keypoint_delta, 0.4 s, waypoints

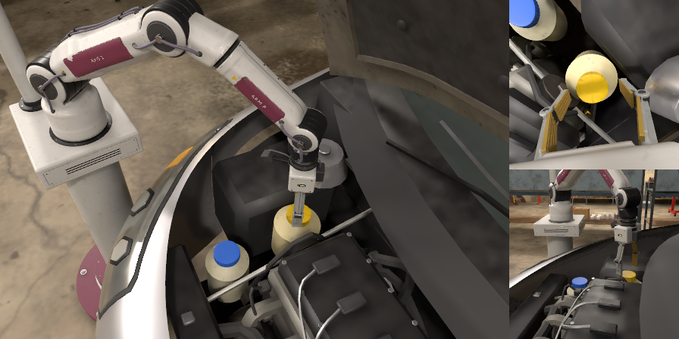R 136 847 632, 4 100 3, 12 -4 99, 94. Camera 1229, 2 75 67, 100 -3 0

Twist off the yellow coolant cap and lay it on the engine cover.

R503519497501501508499501492
